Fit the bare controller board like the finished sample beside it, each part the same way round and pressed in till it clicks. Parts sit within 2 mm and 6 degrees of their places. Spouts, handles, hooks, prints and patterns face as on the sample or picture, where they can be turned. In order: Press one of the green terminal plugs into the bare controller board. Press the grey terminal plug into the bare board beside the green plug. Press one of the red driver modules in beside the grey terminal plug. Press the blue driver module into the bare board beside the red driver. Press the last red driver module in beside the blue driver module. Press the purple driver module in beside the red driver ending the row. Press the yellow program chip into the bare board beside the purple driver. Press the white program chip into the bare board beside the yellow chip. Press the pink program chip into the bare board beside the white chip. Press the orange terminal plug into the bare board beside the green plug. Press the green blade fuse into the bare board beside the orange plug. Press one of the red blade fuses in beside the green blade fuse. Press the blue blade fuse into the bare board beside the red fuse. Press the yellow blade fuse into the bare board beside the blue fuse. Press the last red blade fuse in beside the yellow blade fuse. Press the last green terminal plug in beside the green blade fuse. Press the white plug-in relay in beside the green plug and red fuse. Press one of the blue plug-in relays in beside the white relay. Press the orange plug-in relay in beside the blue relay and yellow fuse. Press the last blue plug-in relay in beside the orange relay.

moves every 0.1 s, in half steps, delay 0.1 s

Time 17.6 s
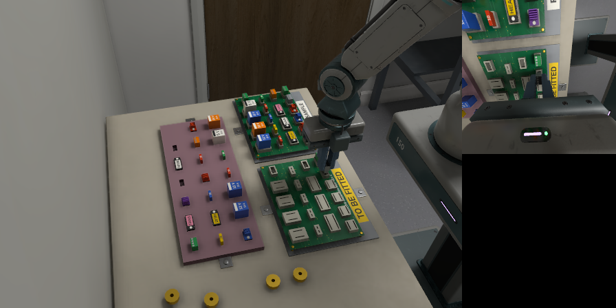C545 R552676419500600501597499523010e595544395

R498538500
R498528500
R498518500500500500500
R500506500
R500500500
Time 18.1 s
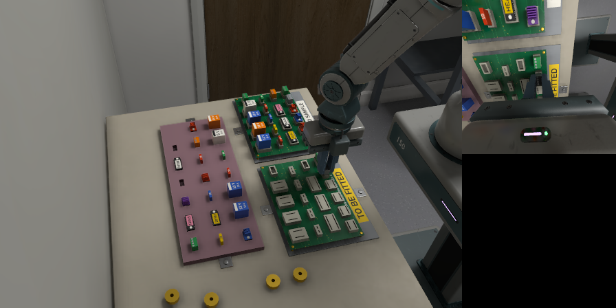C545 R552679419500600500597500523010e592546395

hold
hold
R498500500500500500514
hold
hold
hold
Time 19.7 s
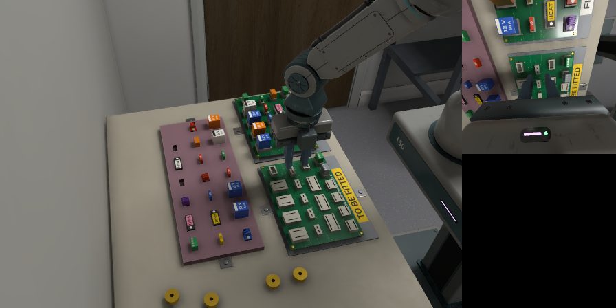C545 R533674418500600500597500523024e586551389

R391500496
R392500494
R391500496
R391500498
R395500496
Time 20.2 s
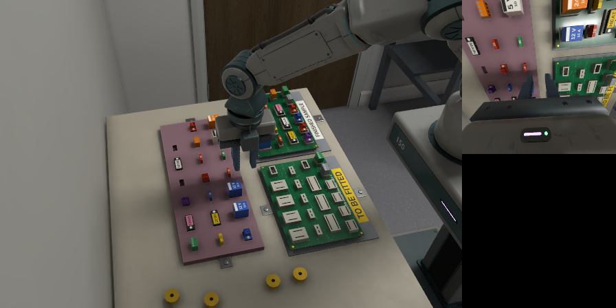C545 R506674417500600500597500523024e571564387

R415500497
R442500497
R472500500
hold
hold
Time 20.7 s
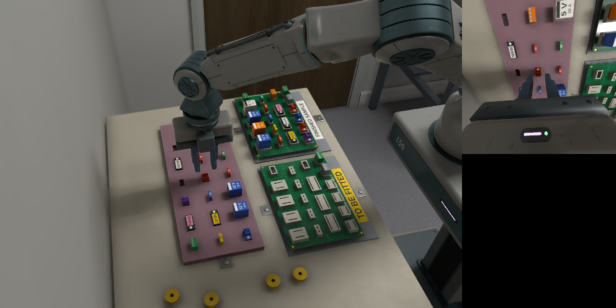C545 R487674416500600500597500523024e560574389

R500500500
hold
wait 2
R500518500
R500534500e489522492
R500540500
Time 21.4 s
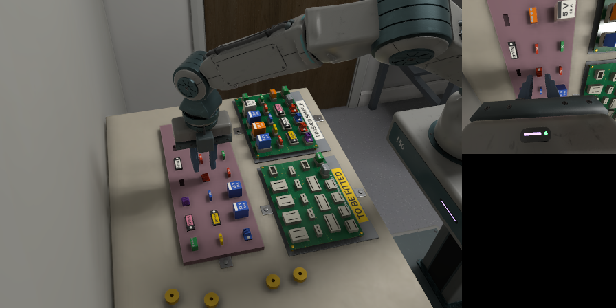C545 R487675416500600500597500523024e560575389

R500528500
R502514500
hold
hold
hold
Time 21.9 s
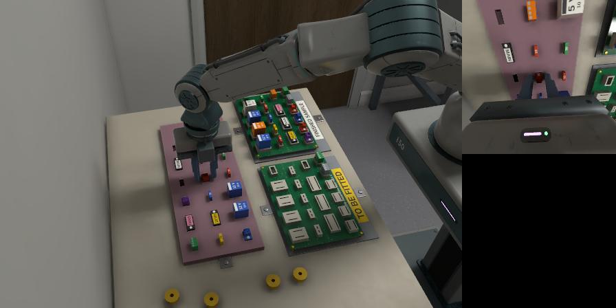C545 R487681416500600500597500523024e558578388

hold
R500500500500500500475
R500502500
hold
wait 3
R500482500
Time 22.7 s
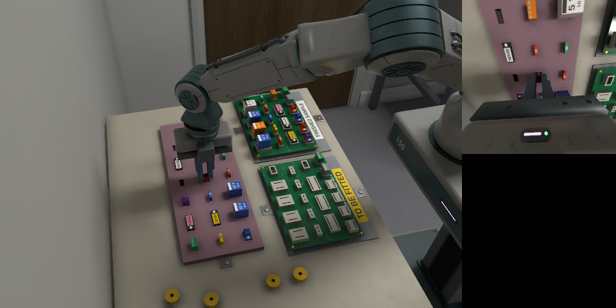C545 R487681416500600500597500523010e558578388

R502464500500496498500
R512454500500476500500
R526460500500450500500
R547468497500422500500
R568478494500402500500
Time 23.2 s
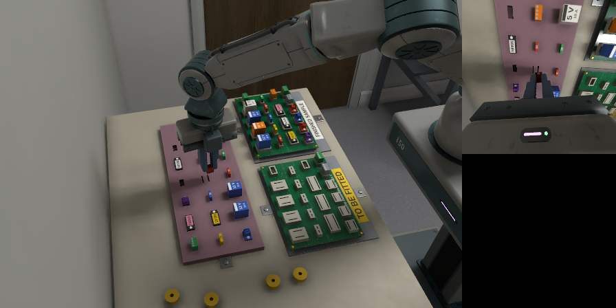C545 R490673416500600500590500544010e562572390

R582488492500390500500
R586494493500388500500e552436530
R586498495500388500500e549442534
R588500493500388498500
R588500493500388498500
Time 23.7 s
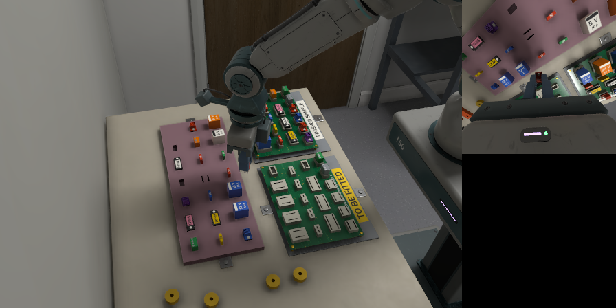C545 R511671414499600500517500599010e574555397

R588500493500388500500
R586500493500388500500
R588500493500388500500
R588500493500388498500
R588500493500388498500
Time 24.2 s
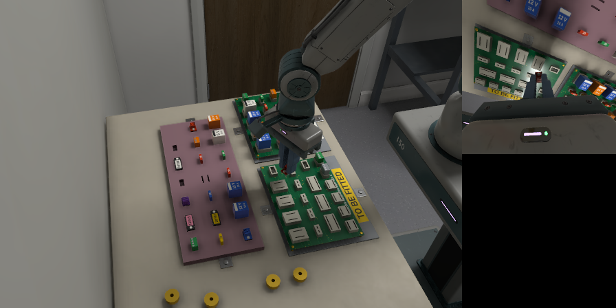C545 R533671412499600500428499570010e586544409

R586500493500388500500
R584500493500392500500
R568500494500408500500
R547500495500430498500
R525500498500460498500
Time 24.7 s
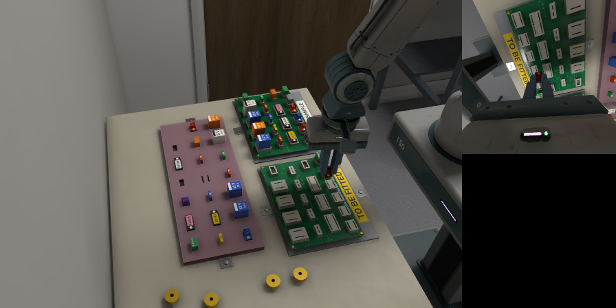C545 R552671411499600500401499488010e598537418

hold
hold
hold
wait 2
R500518500
R498536500e464516482
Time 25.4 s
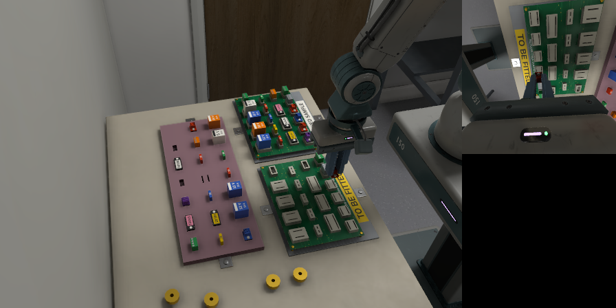C545 R554671410500600500403500477010e599536419

R498538500e464516482
R498526498e476512488
R502524500e475512494
R500532500e467514493
R500526500e475512494
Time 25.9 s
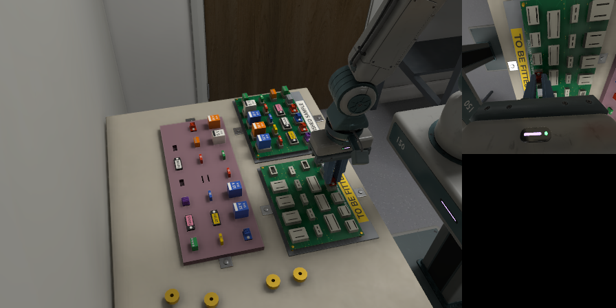C545 R554677410500600500403500477010e592539416

R500516500e487508494
R500504500e498502498
R500498500e502500500
Re504498501
hold
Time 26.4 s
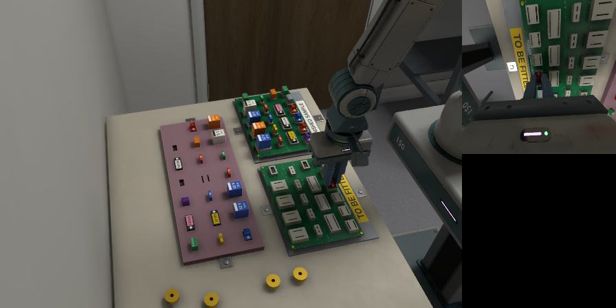C545 R554678410500600500403500477010e592540416

hold
hold
R500496500498500500514
hold
R500498500
hold
